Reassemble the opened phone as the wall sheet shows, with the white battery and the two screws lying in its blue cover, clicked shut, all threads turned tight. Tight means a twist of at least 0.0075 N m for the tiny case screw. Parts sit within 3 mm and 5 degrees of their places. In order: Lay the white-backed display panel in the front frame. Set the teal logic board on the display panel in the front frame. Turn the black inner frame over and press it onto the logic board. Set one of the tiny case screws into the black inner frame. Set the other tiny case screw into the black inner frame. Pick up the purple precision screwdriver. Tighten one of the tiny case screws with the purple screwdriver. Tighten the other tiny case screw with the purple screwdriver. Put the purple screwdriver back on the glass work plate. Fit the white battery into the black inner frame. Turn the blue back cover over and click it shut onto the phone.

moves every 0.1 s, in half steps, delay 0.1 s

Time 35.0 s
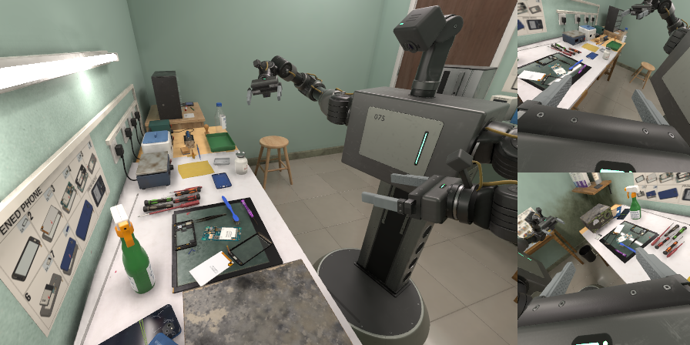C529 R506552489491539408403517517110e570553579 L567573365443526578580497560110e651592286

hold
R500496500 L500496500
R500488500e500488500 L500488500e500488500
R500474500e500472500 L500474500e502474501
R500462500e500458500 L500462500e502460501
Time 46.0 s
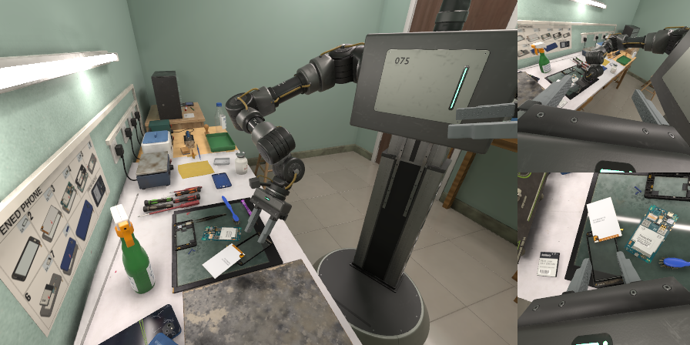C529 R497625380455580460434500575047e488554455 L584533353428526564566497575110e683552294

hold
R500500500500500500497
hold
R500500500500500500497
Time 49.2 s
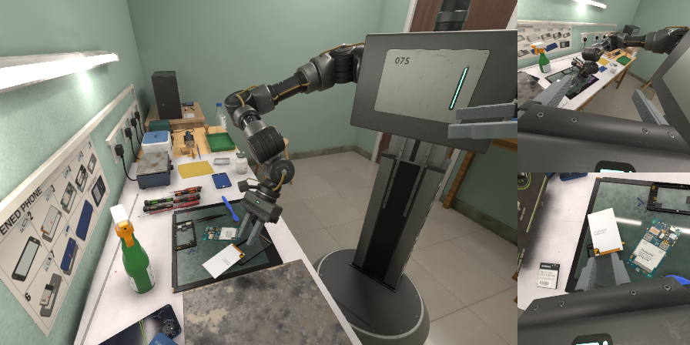C529 R488624375458582462432500574035e487551455 L584533353428526564566497575110e683552294

R461496474501496496500
R476496485501498498500
R488498492
hold
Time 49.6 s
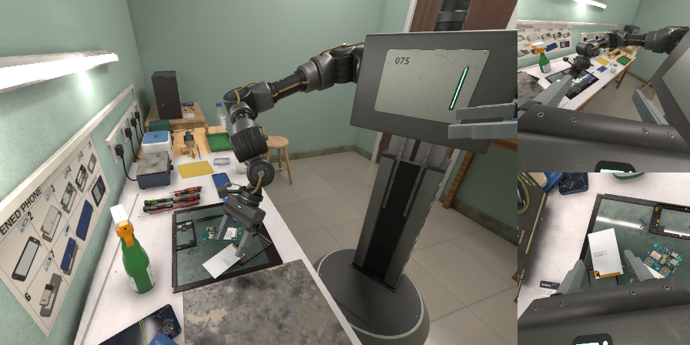C529 R479623369461584462431500572072e486549453 L584533353428526564566497575110e683552294

R497500497
hold
R500500500
hold
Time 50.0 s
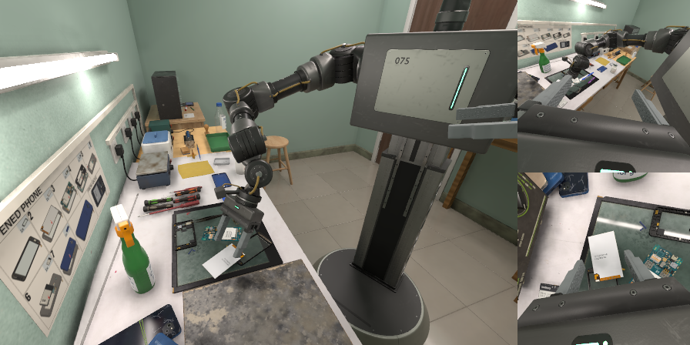C529 R479623368461584462431500572072e486548452 L584533353428526564566497575110e683552294

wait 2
R492512493501500498500
R486526488
R486530485
R486526488
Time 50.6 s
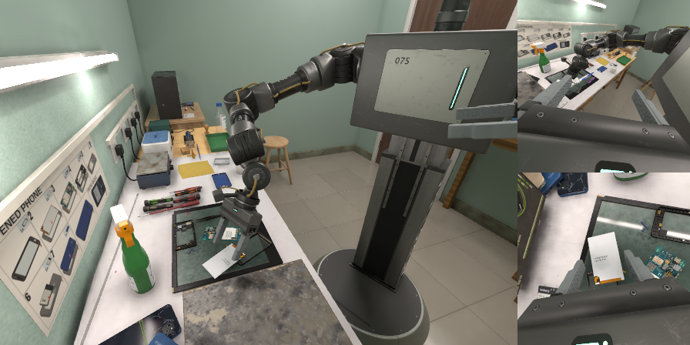C529 R478625367462584463431500572072e487549451 L584533353428526564566497575110e683552294

R491518492
R495514496
R498508499
R498506499
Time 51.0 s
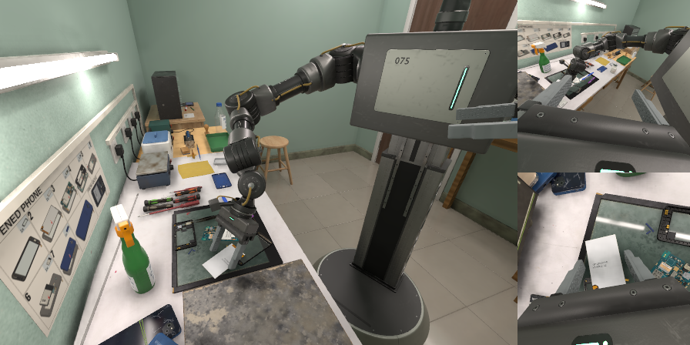C529 R475630365462585463431500572072e488551450 L584533353428526564566497575110e683552294

hold
hold
hold
R500498500498500499497
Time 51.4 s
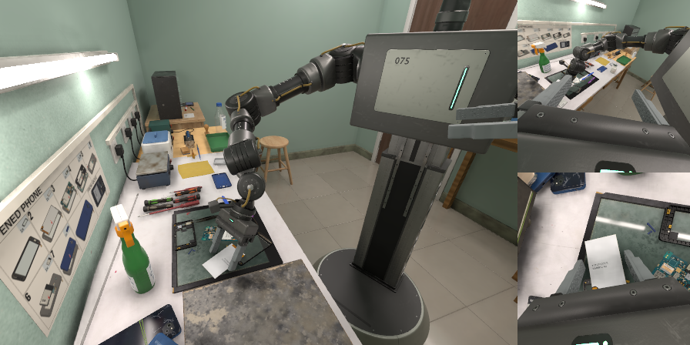C529 R475631365462585463431500572072e488552450 L584533353428526564566497575110e683552294

hold
hold
R502500501500500500497
hold
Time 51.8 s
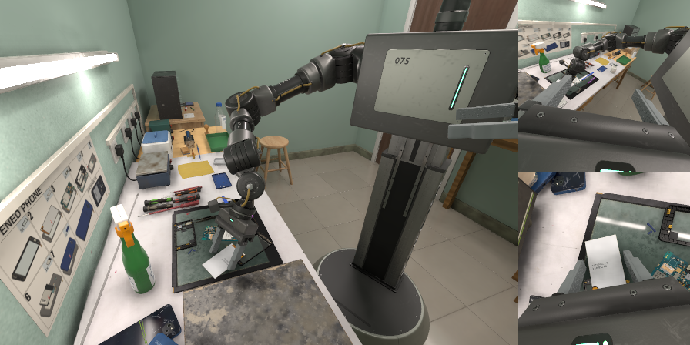C529 R475631365462585462431501572066e488552450 L584533353428526564566497575110e683552294

R500500500500500500497
hold
R500500500500500500497
hold
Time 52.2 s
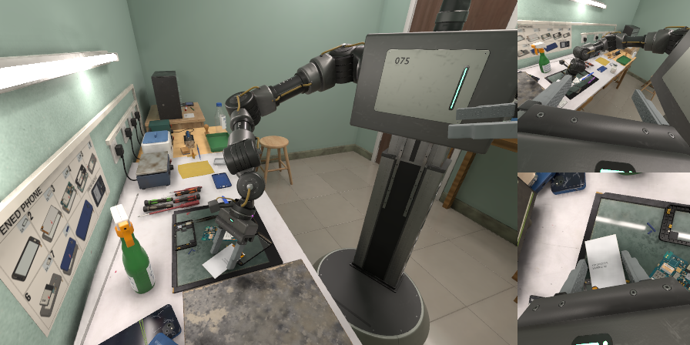C529 R475631365462585462431501572061e488552450 L584533353428526564566497575110e683552294

R500500500500500500497
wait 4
R502480501
R508462507
R534462524497502503500
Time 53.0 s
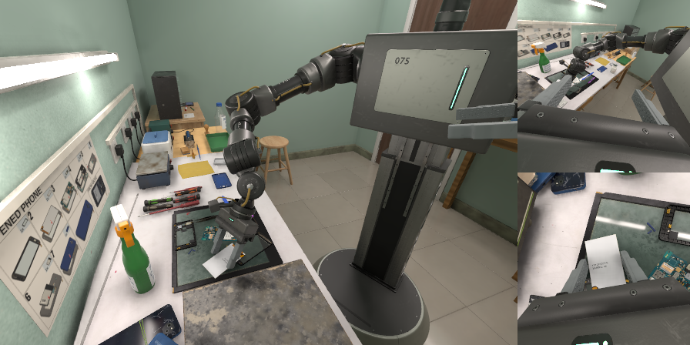C529 R475630365462585462431501572060e488551450 L584533353428526564566497575110e683552294

R566480546498504506500
R582490558498504506500e499510520
R582494555496504505500e502512510
R569502549496504505500
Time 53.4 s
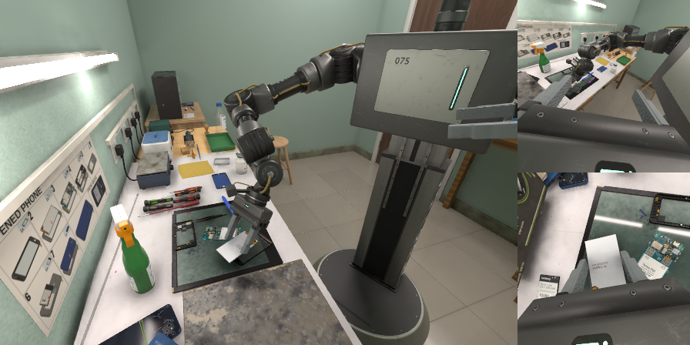C529 R486624373459583462432500573060e487551455 L584533353428526564566497575110e683552294

R552510537
R530516521500502503500
R512520508
R502516501
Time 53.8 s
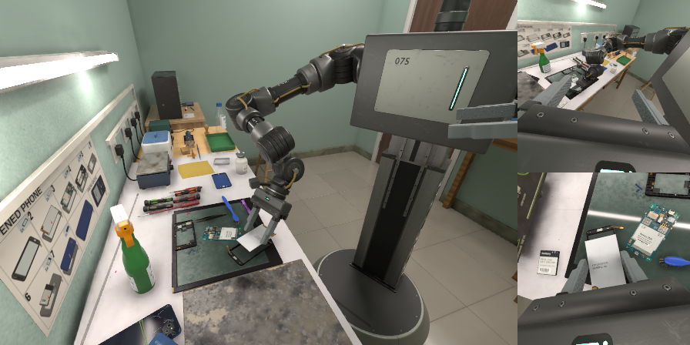C529 R497626380456581461434500575060e488555455 L584533353428526564566497575110e683552294

R500508500
hold
hold
hold
hold
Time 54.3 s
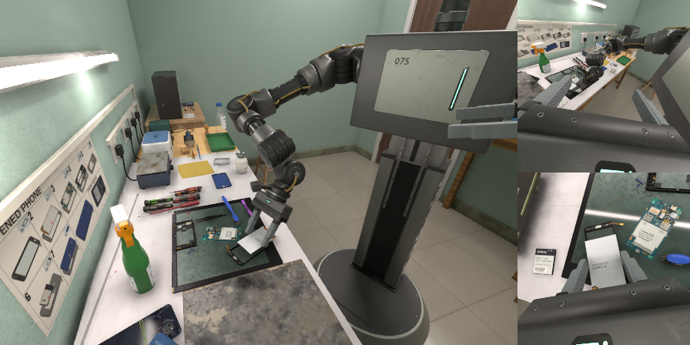C529 R498628381456581461434500575060e488556455 L584533353428526564566497575110e683552294

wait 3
R488504490
R476506479498500499500
R474508478
R480508483
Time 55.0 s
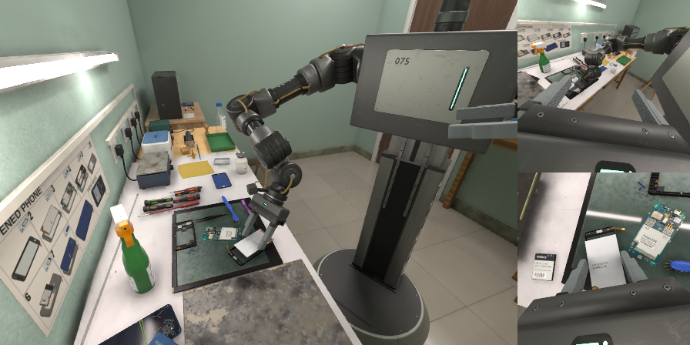C529 R495629378456581461434500575060e488556455 L584533353428526564566497575110e683552294

R491508492
hold
R500504500
R500504500
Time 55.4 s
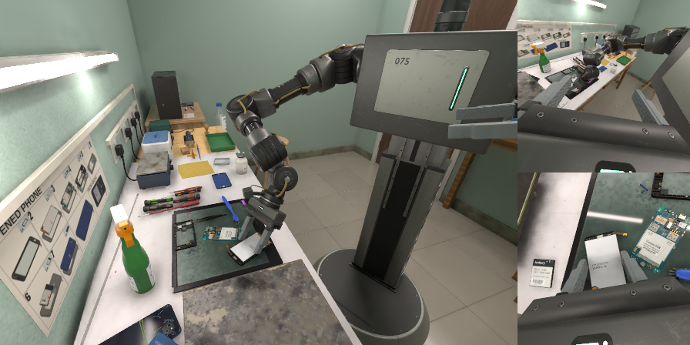C529 R493630376456581461434500575060e488556456 L584533353428526564566497575110e683552294

hold
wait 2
R500500500500500500506
hold
hold
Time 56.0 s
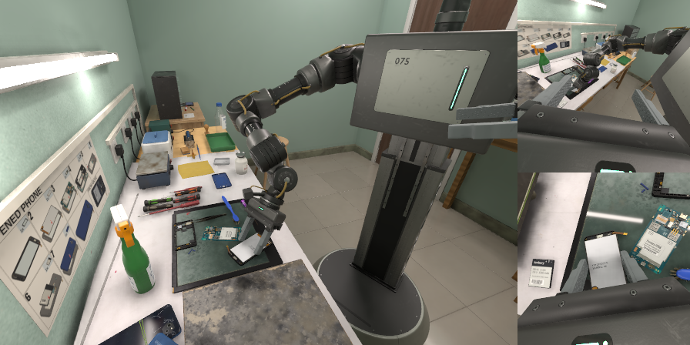C529 R493631376456581461434501575060e488556456 L584533353428526564566497575110e683552294

hold
hold
hold
R499476502500502500497
R495456506500508500500
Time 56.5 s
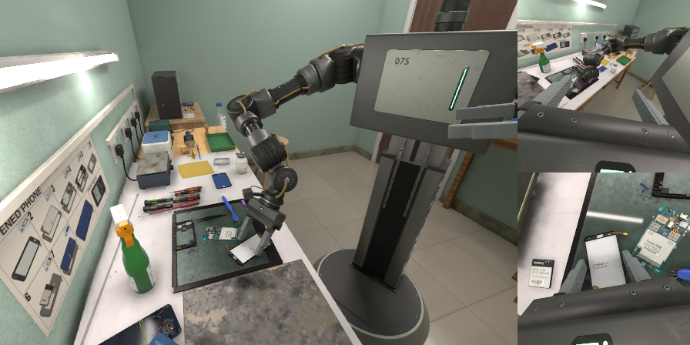C529 R493631376456581461434501575066e488556456 L584533353428526564566497575110e683552294

R480458520501526498496e499472465
R467474532501546498500e502464443
R459482538503558497497e502440425
R458484543503562497500e502412415
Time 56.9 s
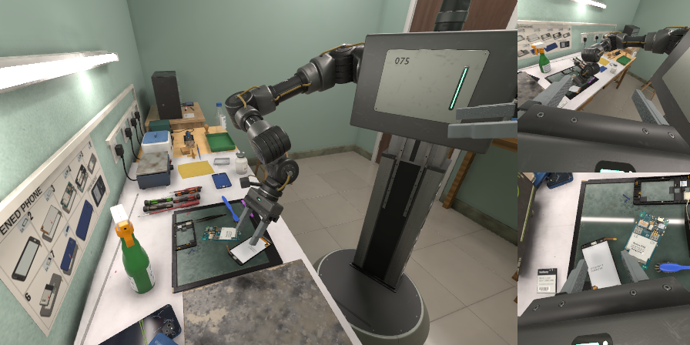C529 R489623380451581468447501585062e488551450 L584533353428526564566497575110e683552294

R455482546503562500500e505400417
R456484544503560500500e511412430
R463494537503550500500e511442451
R471508528503536500500e511474469
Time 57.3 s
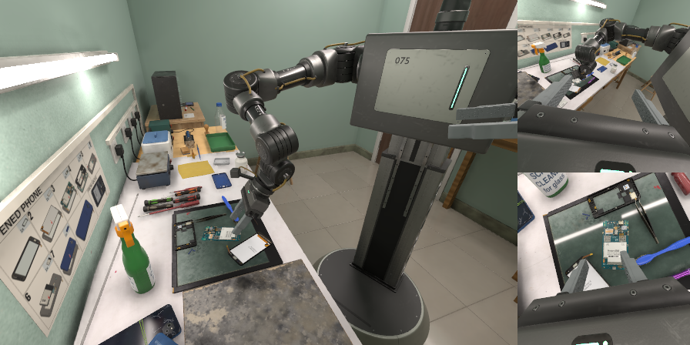C529 R481620389444582492487501599059e488533435 L584533353428526564566497575110e683552294

R478518516501520498500e507488482
R488522505e506500490
R496516502e505498491
R500508500e505494491
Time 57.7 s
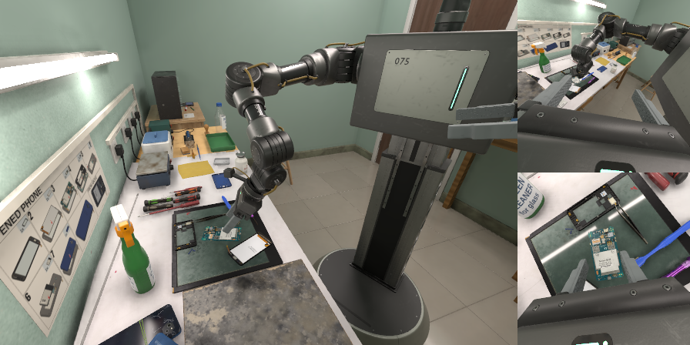C529 R476623392444583502504500600059e490530431 L584534353428526564566497575110e683552294

R500502500
hold
hold
hold
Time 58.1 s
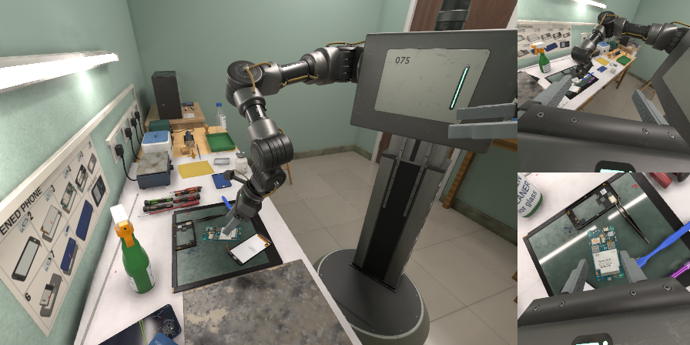C529 R476624392444583502504500600059e490529430 L584533353428526564566497575110e683552294

hold
R489512501
R479524503
R478528504
R482526503
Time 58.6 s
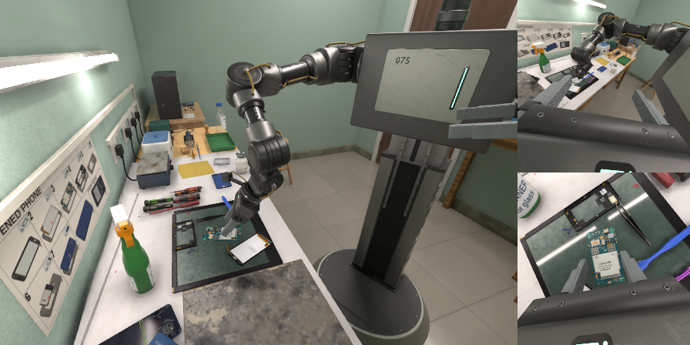C529 R474627392444583502504500600059e490530431 L584533353428526564566497575110e683552294

R489520501499500502500
R492514501
R497508500
R497506500
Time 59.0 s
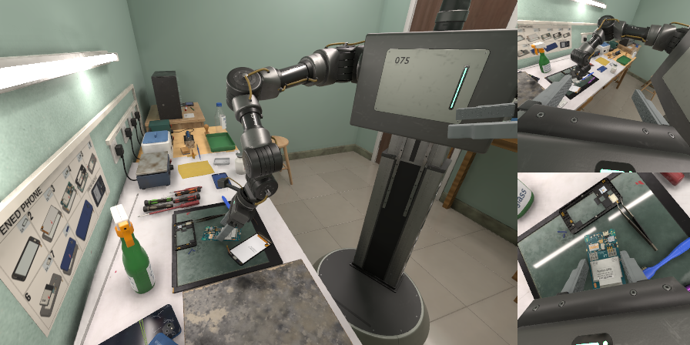C529 R471631393443582502504500600059e490533432 L584533353428526564566497575110e683551294

hold
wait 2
R500502500500500500497
hold
hold
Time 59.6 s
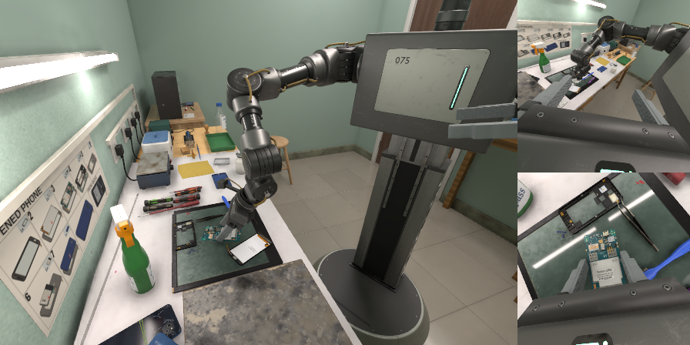C529 R471632393443582502504500600059e490534432 L584533353428526564566497575110e683552294

R500502500500500500497
hold
R500502500500500500497
hold
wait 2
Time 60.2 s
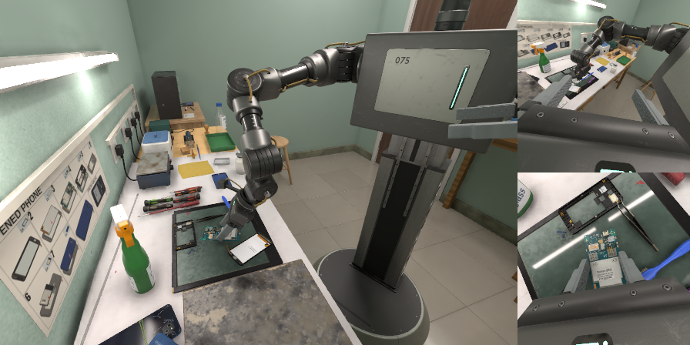C529 R471632393443582502504500600054e490534432 L584533353428526564566497575110e683552294

hold
R500478500500498500500
R507456498500494500500
R529442488500476500500
R554444478500458500500
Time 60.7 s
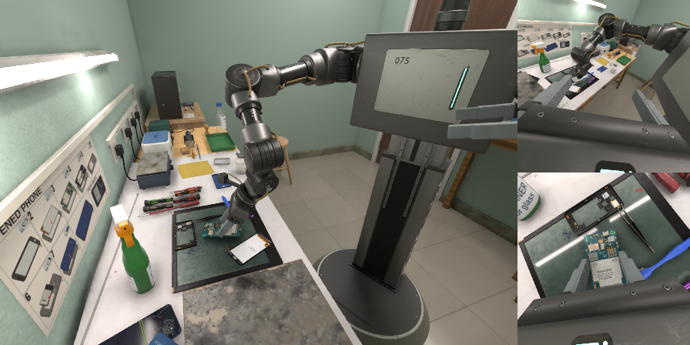C529 R472626392443582500500500600054e489531433 L584533353428526564566497575110e683552294

R569456472500446500500e489460509
R574476469500442500500e493476508
R573496471500442500500e492494512
R572512472500444500500e494508513
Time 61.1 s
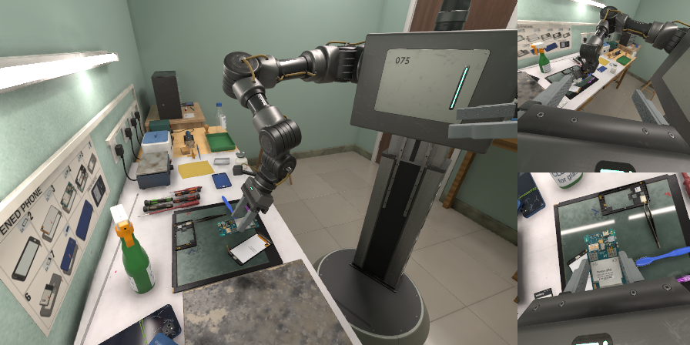C529 R486618386447582478462500592054e487524434 L584533353428526564566497575110e683552294

R559524477500452500500
R548530481500462500500
R530534489498478499500
R512530495498490499500
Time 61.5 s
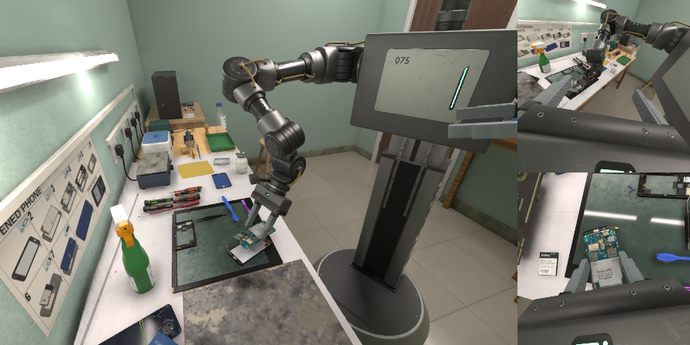C529 R498623382456582463435500576054e487527437 L584533353428526564566497575110e683552294

R503520500
R500510500
hold
hold
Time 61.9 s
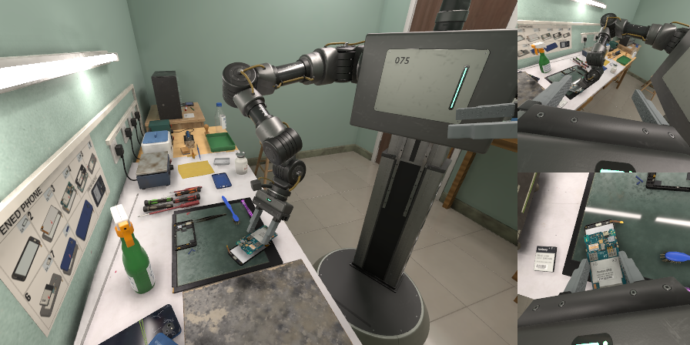C529 R499627381457582462433500575054e486531439 L584533353428526564566497575110e683552294

hold
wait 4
R488504490
R476508479
R474510478
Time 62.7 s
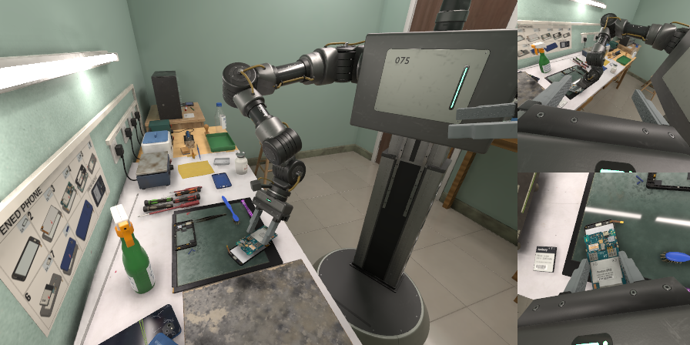C529 R498627381457582462433500575054e486531439 L584533353428526564566497575110e683552294

R482510484
R489508491500502500500
R497506497
R500504500500500500500
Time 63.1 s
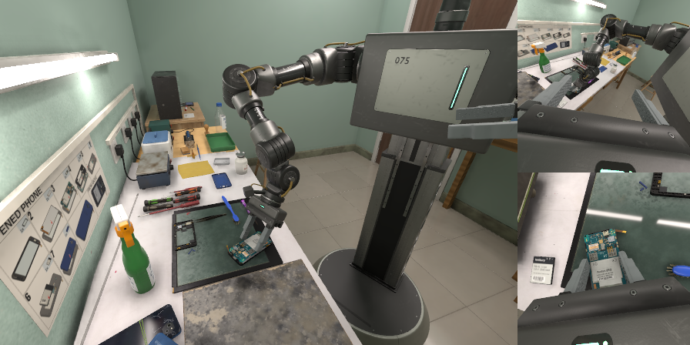C529 R494629377457582462434500575054e487532439 L584533353428526564566497575110e683552294

hold
hold
hold
hold
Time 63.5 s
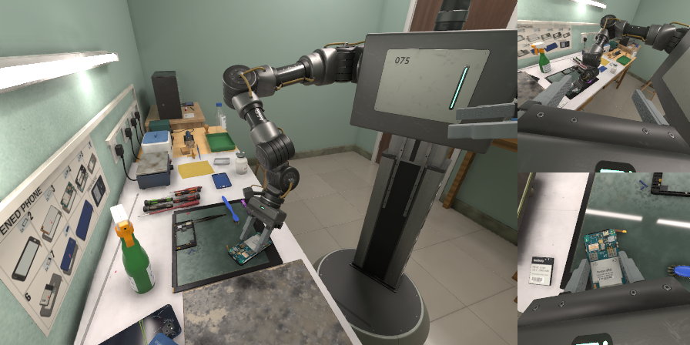C529 R494630377457582462434500575054e487532439 L584533353428526564566497575110e683552294

R500502500
hold
R500504500
hold
R500502500
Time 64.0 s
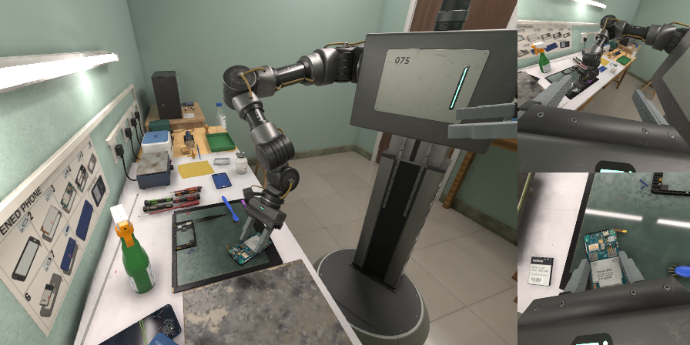C529 R494631377457582462434500575054e487533439 L584533353428526564566497575110e683552294

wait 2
R501500498
R503500500
hold
R500500503
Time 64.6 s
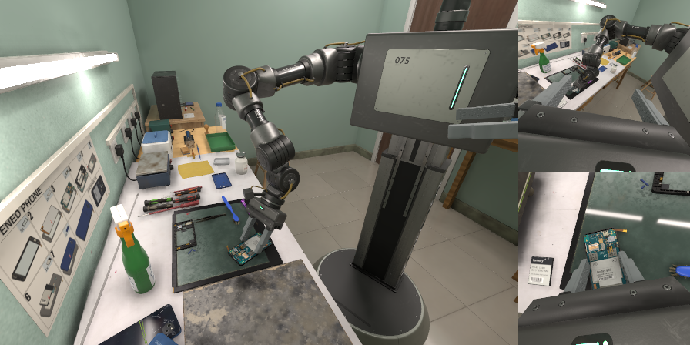C529 R494631377457582462434500575054e487533439 L584533353428526564566497575110e683552294

hold
hold
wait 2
R498502499500500500505
hold
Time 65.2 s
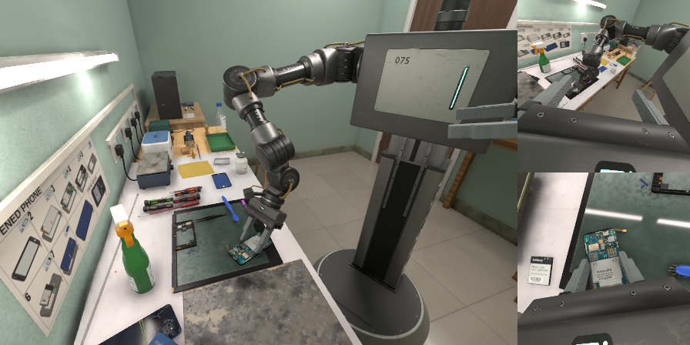C529 R494631377457582462434500575054e487533439 L584533353428526564566497575110e683552294

hold
hold
hold
hold
R499478502500498500520
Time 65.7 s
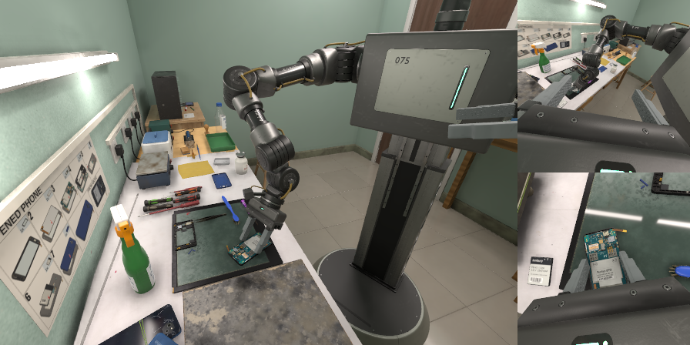C529 R494631377457582462434500575055e487533439 L584533353428526564566497575110e683552294

R489456504500492500500e490462518
R460450510500476500500e472450566
R432454520500456500500e460468632
R413458528498444499500e465486663
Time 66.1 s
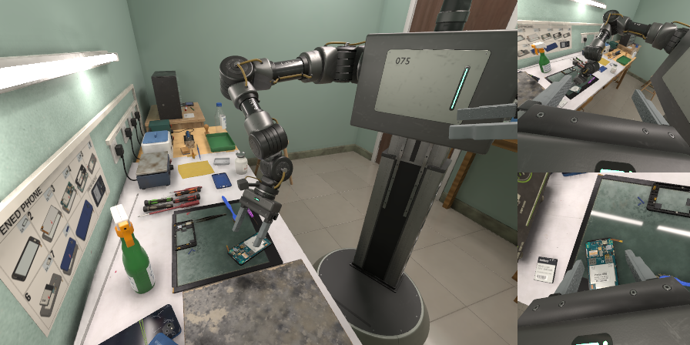C529 R489623378462582458426500567075e484527444 L584534352428526564566497575110e683552294

R404464531496438499500e481494650
R401472528497436500500e492494613
R404482528496436502500e498490570
R404490528497438500500
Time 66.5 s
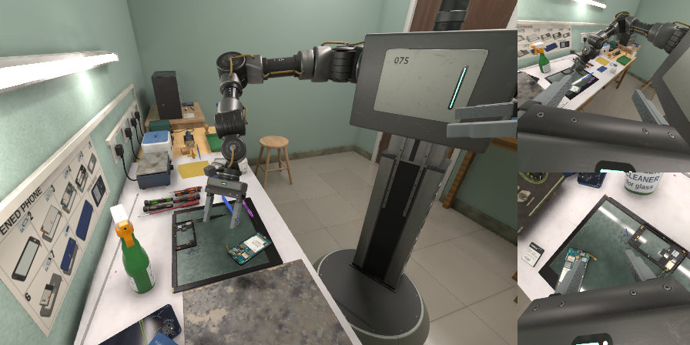C529 R469617385483582445404500529075e479524473 L584533353428526564566497575110e683552294

R406498532497438500500
R413508533497440500500e501522480
R420516531497444500500
R439524521497458500500
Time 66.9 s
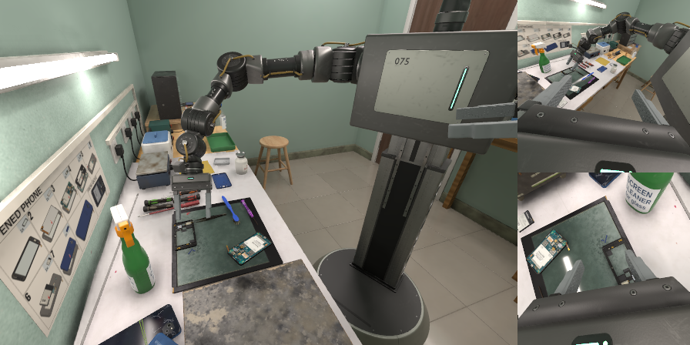C529 R450617391509581441401500486075e479524475 L584533353428526564566497575110e683552294

R455530509499468502500
R477528502500482500500
R494524498
R501516496
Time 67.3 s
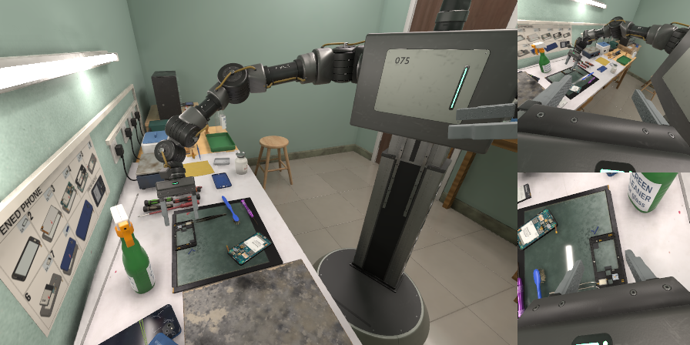C529 R442623393520580444406500466075e481533463 L584534353428526564566497575110e683552294

R501508498
R500502500
hold
hold
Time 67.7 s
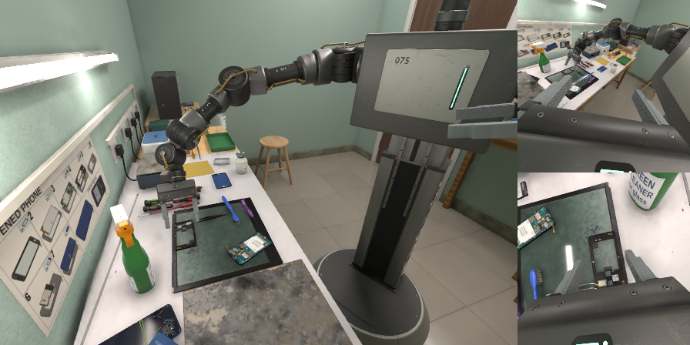C529 R443624393520580444406500467075e481535461 L584533353428526564566497575110e683552294

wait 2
R504512490
R507524480
R510530477
R506526481
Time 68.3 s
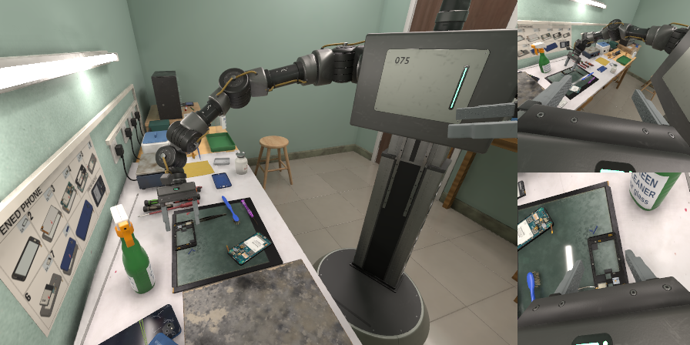C529 R443627391520580444406500467075e482537459 L584533353428526564566497575110e683552294

R505520488
R502514494
R501508496
R501504496
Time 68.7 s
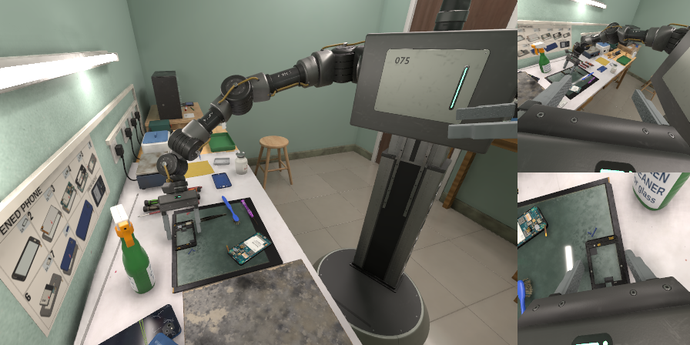C529 R444631388520580444406500467075e483541456 L584533353428526564566497575110e683552294

hold
hold
R500500500500502500497
hold
